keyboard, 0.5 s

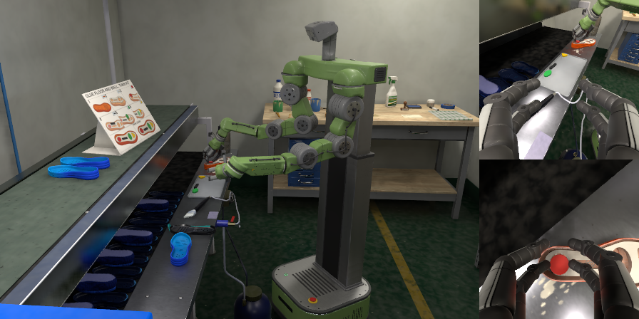R -190 810 2341, -45 87 20, 66 17 73, 26, tips 19 -21 147, 18 21 147, -18 22 147, -18 -22 147. L -101 687 1769, -33 44 84, 93 0 36, 55, tips 19 36 147, 18 -36 147, -18 -36 146, -18 36 147. Base. Camera 869, 0 33 94, 100 1 0

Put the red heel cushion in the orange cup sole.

R> f2 s1 middle 0 -1 -1 ring 0 1 0 L> x1
